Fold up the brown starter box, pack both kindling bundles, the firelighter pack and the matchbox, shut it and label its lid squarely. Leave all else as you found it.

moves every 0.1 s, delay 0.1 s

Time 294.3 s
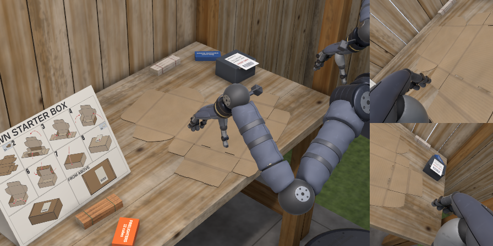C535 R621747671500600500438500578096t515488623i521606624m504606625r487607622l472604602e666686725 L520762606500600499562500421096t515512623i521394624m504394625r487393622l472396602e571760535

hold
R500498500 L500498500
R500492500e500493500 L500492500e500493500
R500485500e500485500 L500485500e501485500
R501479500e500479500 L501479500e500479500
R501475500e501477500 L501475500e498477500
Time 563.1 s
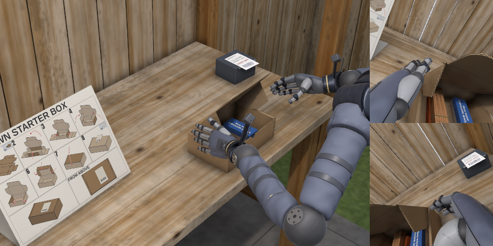C535 R580758660417535456455506589081t515499625i521593626m505599625r488598622l472599605e708744681 L531761608536548580591500459029t556396574i526357596m504347602r483358601l460379588e564733482

R498485507504492487500t500511500i500488500m499488500r500488500l501492503 L481473534496510502500e458485530
R499483506504492487500t500513500i500487500m499488500r500488500l500490503 L484475532496511502500e471503534
R499481505504490485500t500512500i500488500m500488500r500488500l500491502 L487477532496513502500e479518540
R498481506505490484500t500510500i500488500m500488500r500488500l500487501 L491485532496514502500
R496482507505490485500t500509500i500488500m500488500r500488500l500489500 L496496530495515503500
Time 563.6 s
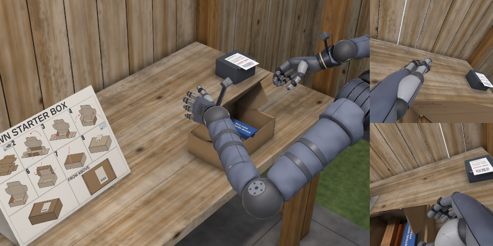C535 R580749663438558447443513581046t515517625i521575625m504580625r488580622l472586609e700722696 L523748625550555566580499440029t556396574i526357596m504347602r483358601l460379588e542730500

R495482505504490485500t500509500i500488500m500488500r500488500l500490500 L500504526495516503500
R495482504504490485500t500510500i500495500m500488500r500488500l500490500 L502507522495516503500
R493482502504490485500t500510500i500495500m500489500r500489500l500489500 L504510520495516503500
R492483501505490485500t501504499i500496499m500498499r500493500l500489500 L505513520495517503500
R490484500505490484500t502515495i500488497m500497498 L505514519494517503500
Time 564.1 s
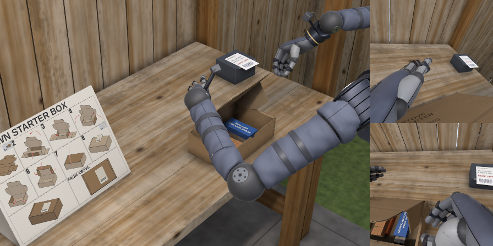C535 R578741666468576444434524571017t515531625i521562626m504562626r488562622l472568610e688705702 L524752637565563542558495419029t556396574i526357596m504347602r483358601l460379588e535737522

R488485499504490484500t500503499i500498500m500498500 L504514518494516503500
R486485497504490485500t501512496i500496498m500494499e461477497 L503514514495516503500
R485486495505490486500t501517493i500493497m500493498e459476494 L501515509495516503500e499499518
R483486493505491486500t500497501i500501500m500501500 L498515502495515503500e496495526
R482488491505491486500t500501500i500498500m501500500 L495515494495516503500
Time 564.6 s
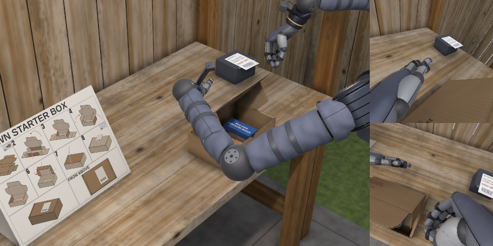C535 R572733665502586448430538561000t516545620i521555623m504556623r488560622l472563610e668692701 L525760644570570514531488406029t556396574i526357596m504347602r483358601l460379588e532737541

R479489489504491487500t499489504i500505502m500503502 L491515485495516503500
R476490486504491486500t500498502i500502501m500500501 L487518475495516503500
R473491479504492488500t499493503i500504502m500501501 L488517473495515503500
R469494469504494490500 L491515477496512502500
R468498463503496494500i500501500 L500512488499508503500
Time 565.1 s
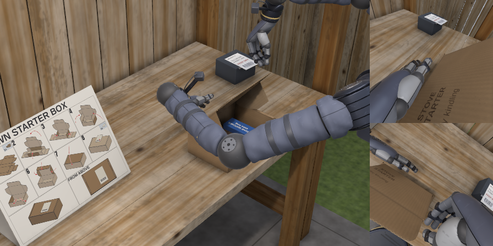C535 R560728656531585457432551553008t515536624i521559625m504559625r488560622l472563610e642683690 L520769632567573487503480402029t556396574i526357596m504347602r483358601l460379588e531734549

R470501460 L512510501502505505500
R473504459 L519508509503502506500
R476506459e473499470 L520507511503500505500
R488511465 L516507507503500503500
R505517474501500502500 L511507500
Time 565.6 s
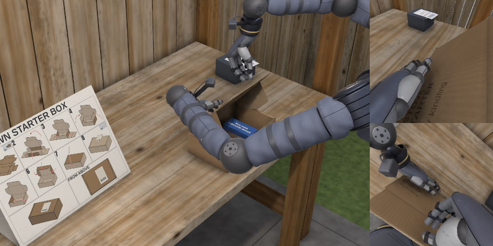C535 R545729634535585460433553552010t515534625i521559625m504559625r488560622l472563610e621682672 L527775634560579486498483401029t556396574i526357596m504347602r483358601l460379588e532737548

R512515485 L506505498
R508506495 L504502500
hold
hold
hold
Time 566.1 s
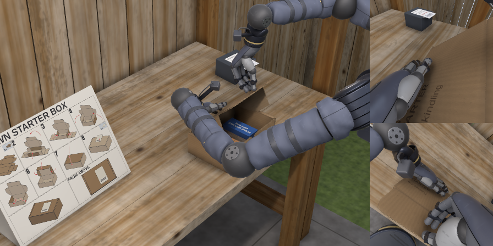C535 R548734629534586461432551552010t515535625i521559625m504559625r488560622l472563610e621684672 L529776633560579486498484401029t556396574i526357596m504347602r483358601l460379588e534738546

hold
R509511493503501503500 Li500500501
R518523485505501505500t500499499
R521528483505501506500
R518529484506501507500
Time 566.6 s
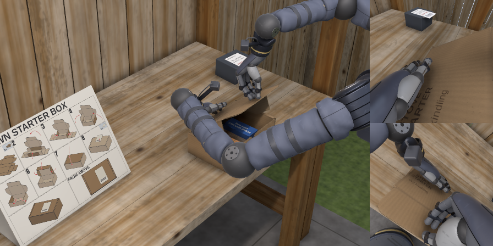C535 R552741625529589464430545555010t515535624i521559625m504559625r488560622l472563610e623686674 L529776633560579486498484401030t556396574i526357597m504347602r483358601l460379588e534738546

R516531486506501506500t500498500e502507503
R515532487505500506500e500508501
R513533488505500506500e499510499
R512534490505501506500t501504499i500498499m500499499e497512497 Le499501499
R510532491505501506500t501510497i500495498m500497499e497518497 Le499498499
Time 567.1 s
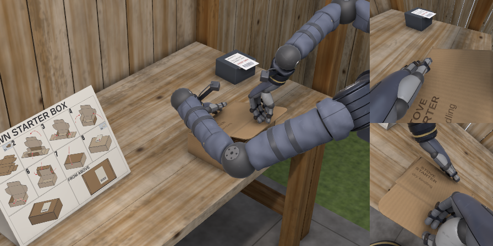C535 R560759618517595474426530560011t515533624i521559625m504559625r488560622l472563610e624690676 L529777633560579486498484401029t556396574i526357597m504347602r483358601l460379588e534739546

R509530492505501506500t501513496i500494498m500497499e499528498
R509529493505501505500t501511497i500495499m500497500e500536497
R506526495504500505500t501506498e502534497 L500500500
R503524497504500505500t499490504i500505502m500503502e503532496
R501521500505501505500m500504501e504530496
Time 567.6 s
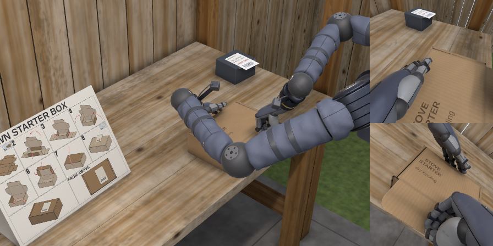C535 R564774615507598482424517563000t516544621i521555624m504555624r488560621l472563610e623705674 L529776633560579486498484401029t556396574i526357597m504347602r483358601l460379588e533738546

R499519501505501505500t499491503e504528495
R496519504505501506500i500504501m499505502e506528495
R494520506505501506500i500503501m499506502e507528495
R494520506504501504500m499507503e507525495
R496514505502500502500m499509504e505516497
